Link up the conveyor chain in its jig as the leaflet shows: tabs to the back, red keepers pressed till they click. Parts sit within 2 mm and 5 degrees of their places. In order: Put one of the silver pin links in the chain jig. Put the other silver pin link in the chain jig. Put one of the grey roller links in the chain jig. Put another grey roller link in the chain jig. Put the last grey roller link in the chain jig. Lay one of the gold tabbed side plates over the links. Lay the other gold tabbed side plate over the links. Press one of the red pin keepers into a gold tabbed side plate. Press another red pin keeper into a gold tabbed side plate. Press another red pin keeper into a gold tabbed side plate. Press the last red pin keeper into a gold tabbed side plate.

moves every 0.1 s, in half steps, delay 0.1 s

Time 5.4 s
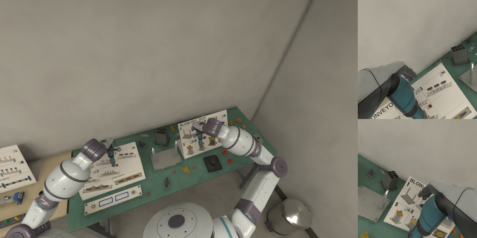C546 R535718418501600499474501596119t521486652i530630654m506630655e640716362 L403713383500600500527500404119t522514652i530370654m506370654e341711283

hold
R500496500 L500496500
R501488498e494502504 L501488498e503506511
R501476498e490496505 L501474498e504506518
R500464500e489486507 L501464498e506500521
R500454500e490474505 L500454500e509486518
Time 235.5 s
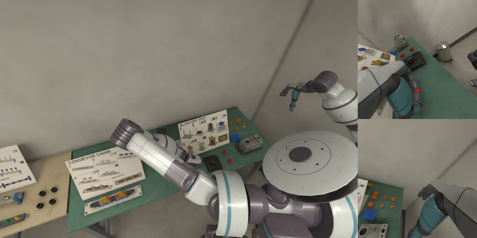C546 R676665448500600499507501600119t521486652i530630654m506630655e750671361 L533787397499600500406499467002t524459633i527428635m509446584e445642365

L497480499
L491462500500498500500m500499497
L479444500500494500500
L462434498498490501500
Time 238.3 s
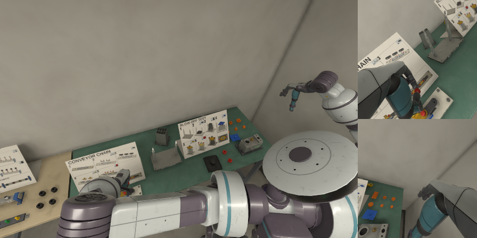C546 R676665448500600499507501600119t521486652i530630654m506630655e750671361 L416757352498600498511498401002t524459633i527428635m509444578e447611271

L399518447501464502500
L398522450503462501500
L398528450503462501500
L400530453501462502500
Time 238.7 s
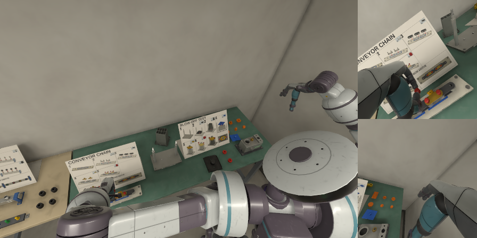C546 R676665448500600499507501600119t521486652i530630654m506630655e750671361 L395761341499600499536499407002t524459633i527428635m509444578e445617265

L414534461500466500500
L431534472500472500500
L456530483501482502500
L478522494499490503500
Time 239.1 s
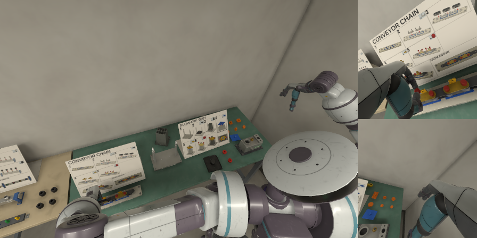C546 R676665448500600499507501600119t521486652i530630654m506630655e750671361 L379768333501600500555499417002t524459633i527428635m509444578e441625264

L493512499
L498504501
hold
hold
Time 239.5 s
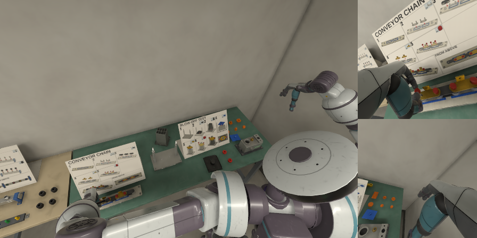C546 R676665448500600499507501600119t521486652i530630654m506630655e750671361 L377770333500600500557500418002t524459633i527428635m509444578e441627263

hold
hold
hold
L499502498
L498506497501500502500
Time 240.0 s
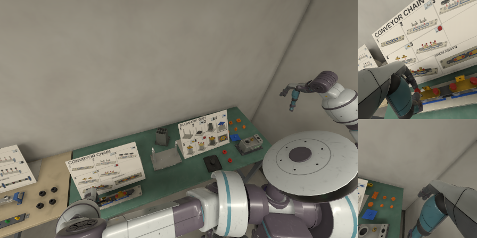C546 R676665448500600499507501600119t521486652i530630654m506630655e750671361 L377770333499600499557500418002t524459633i527428635m509444578e441627263

L497508495503500501500
L497510495503500501500
L500512496
L500512500
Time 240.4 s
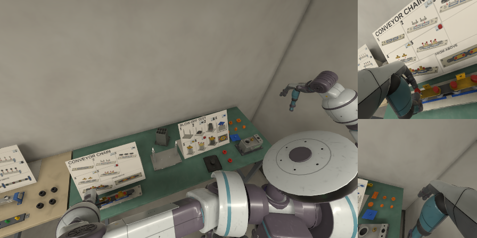C546 R676665448500600499507501600119t521486652i530630654m506630655e750671361 L377772332499600501557501418002t524459633i527428635m509444578e441631260

L501512502
L501512502
L501512502
L500510500
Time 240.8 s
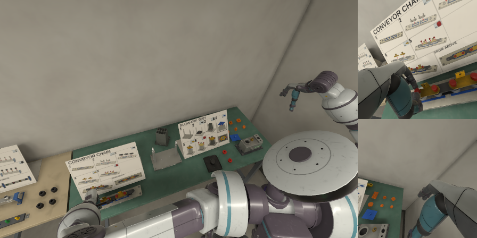C546 R676665448500600499507501600119t521486652i530630654m506630655e750671361 L377774332499600501557501418002t524459633i527428635m509444578e440633259

L499510498
L500508500
hold
L498502501
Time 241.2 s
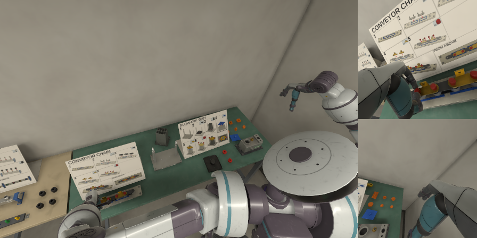C546 R676665448500600499507501600119t521486652i530630654m506630655e750671361 L377776332499600501557501418002t524458633i527428635m509444578e440635258

hold
L500500500
hold
hold
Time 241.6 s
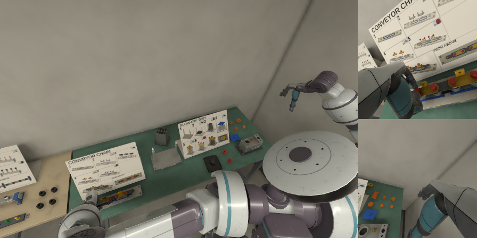C546 R676665448500600499507501600119t521486652i530630654m506630655e750671361 L377776332499600501557501418002t524458633i527428635m509444578e440635258

L500504500
L500506500t502493498i502508496m500500501
L500508500t502490497i502510495
L500510500
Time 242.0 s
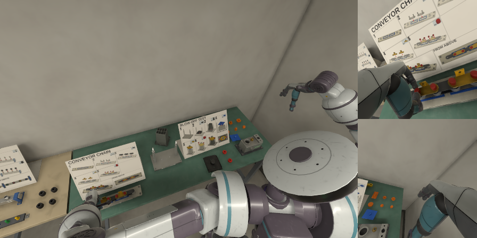C546 R676665448500600499507501600119t521486652i530630654m506630655e750671361 L377776332499600501557502418002t524458632i528429634m509444579e440635258

L500512500
L500514500
hold
hold
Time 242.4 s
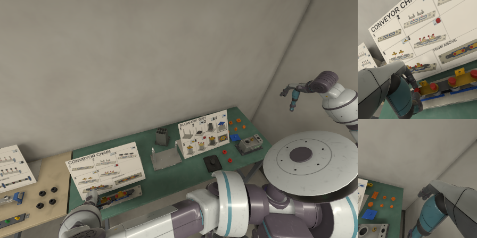C546 R677665448500600499507501600119t521486652i530630654m506630655e750671361 L377777332499600501557502418002t524458632i527429634m509444579e439636258

hold
L500508500
L500504500t502493498i501508497
Lt500498499i500503499
Lt500501500i500499500
hold
Lt500501500i500499500
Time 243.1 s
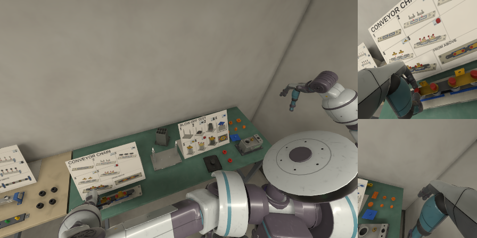C546 R676665448500600499507501600119t521486652i530630654m506630655e750671361 L377777332499600501557501418004t524460632i527428634m509444579e440635258

Li500499500
Lt501503500i500497500
Lt500505500i499495500
Li499495500
Lt500505501i499496501
L499500498i500499500
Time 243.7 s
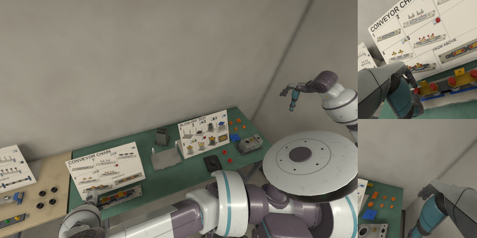C546 R676665448500600499507501600119t521486652i530630654m506630655e750671361 L377777332499600501557501418011t524465632i526422634m509444579e439636258

L500490500t500499501i500499501m500501506
L500480500i500499501m500502509
L500470500t500497500m500502509
L500462500t500501500i499496501m500500507
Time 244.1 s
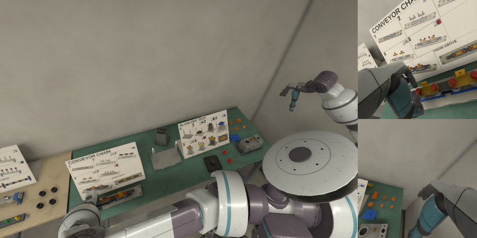C546 R676665448500600499507501600119t521486652i530630654m506630655e750671361 L377774332499600501557501418010t524464633i526421635m509447587e440633259

L501446493t500506500i499493500m500499505
L499430482i499493500
L494424464m500500502
L492430454
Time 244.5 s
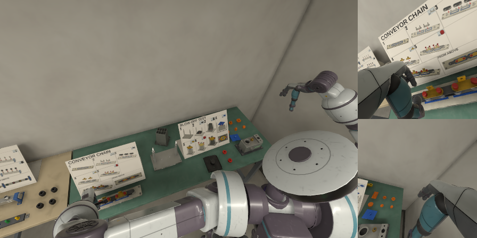C546 R676665448500600499507501600119t521486652i530630654m506630655e750671361 L376763330498600501557502418019t524469633i525414635m509446592e443623261

L493446451
L492464457
L494482469
L496492484
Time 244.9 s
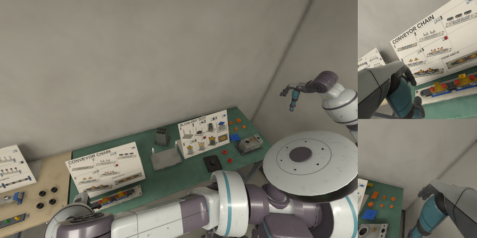C546 R676665448500600499507501600119t521486652i530630654m506630655e750671361 L375753321498600501557502418020t524470633i525414635m509446592e449612263

L499498494
hold
hold
hold
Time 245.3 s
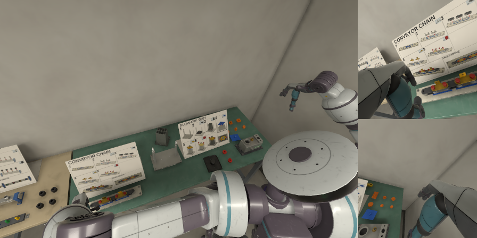C546 R676665448500600499507501600119t521486652i530630654m506630655e750671361 L375752319499600501557501418020t524470633i525414635m509446592e450611264

hold
hold
hold
hold
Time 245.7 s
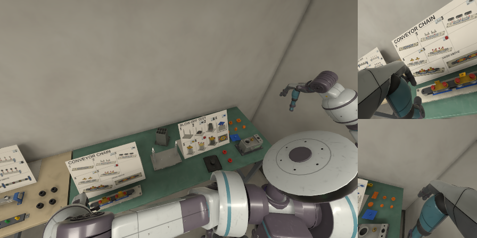C546 R676665448500600499507501600119t521486652i530630654m506630655e750671361 L375752319499600501557501418020t524470633i525414635m509446592e450611264

hold
hold
hold
hold
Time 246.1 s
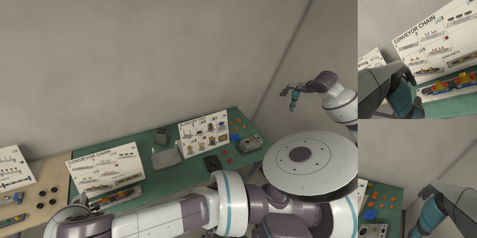C546 R676665448500600499507501600119t521486652i530630654m506630655e750671361 L375752319499600501557501418020t524470633i525414635m509446592e450611264

done
